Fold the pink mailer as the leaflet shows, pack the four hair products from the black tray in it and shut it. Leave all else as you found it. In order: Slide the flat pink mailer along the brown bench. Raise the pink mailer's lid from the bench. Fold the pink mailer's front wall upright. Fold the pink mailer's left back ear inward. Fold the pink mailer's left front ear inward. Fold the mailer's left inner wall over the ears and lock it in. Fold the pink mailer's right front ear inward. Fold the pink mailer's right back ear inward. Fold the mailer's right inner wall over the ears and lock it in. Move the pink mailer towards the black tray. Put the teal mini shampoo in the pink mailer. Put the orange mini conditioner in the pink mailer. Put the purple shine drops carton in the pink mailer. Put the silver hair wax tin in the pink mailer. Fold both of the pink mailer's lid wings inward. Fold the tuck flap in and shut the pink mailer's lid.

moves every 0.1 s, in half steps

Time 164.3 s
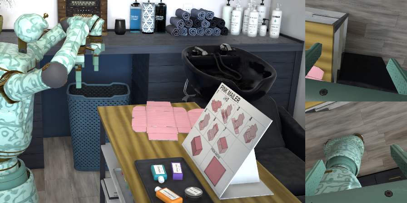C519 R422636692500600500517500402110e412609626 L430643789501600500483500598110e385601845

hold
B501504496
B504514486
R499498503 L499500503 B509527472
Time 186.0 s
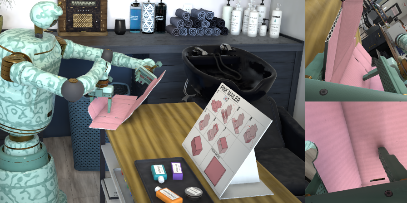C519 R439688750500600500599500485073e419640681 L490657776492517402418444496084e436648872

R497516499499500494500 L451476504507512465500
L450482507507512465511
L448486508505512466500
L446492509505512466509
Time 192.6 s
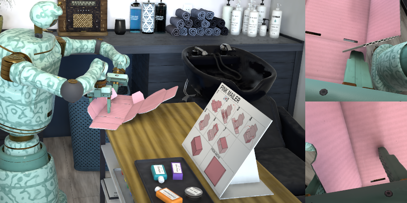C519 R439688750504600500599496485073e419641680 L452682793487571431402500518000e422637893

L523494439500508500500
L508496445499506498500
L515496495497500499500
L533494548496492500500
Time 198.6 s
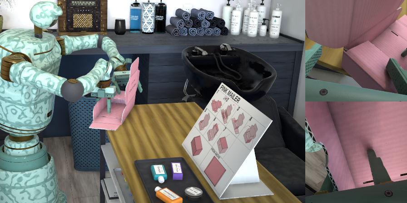C519 R444688749503600500598497482038e419640681 L475670780539551423411499454109e427627888

L500508509519468511500
L495508507519468511495
L492508506519470511500
L491508504518470513489
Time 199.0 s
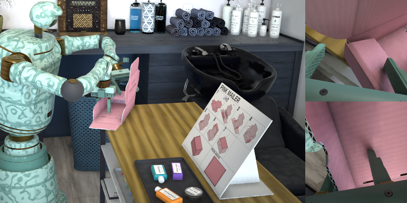C519 R444688749503600500598497482038e419640681 L474671782550562439423499437100e430627885

L492510502516470514500
L491510500516470514488
L489508496515468517500
L488510495515468517489e533470446
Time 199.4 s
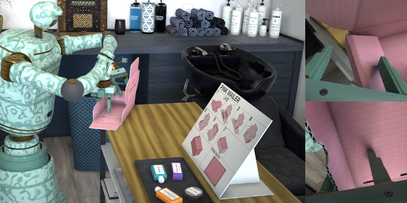C519 R444688749503600500598497482038e419640681 L470672781554574460442499419067e436623876

L491510496512470516500e528468444
L491508496510468515490e525476443
L492508493509468513500
L494510492507468514490
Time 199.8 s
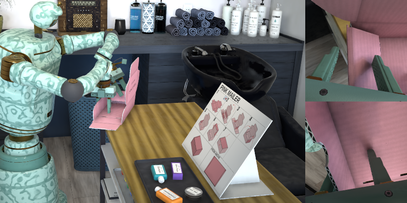C519 R444688749503600500598497482038e419640681 L468673780553582478463499407047e442618864

L496508491507468514500
L496506491506472513500
L499504494504484507500
hold
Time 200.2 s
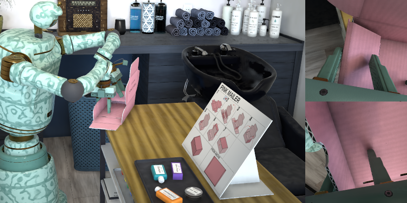C519 R444688749503600500598497482038e419640681 L467674778549586490479500402047e445616856

hold
L508522507502500508488
L510540511503500514486
L506548508504500518500
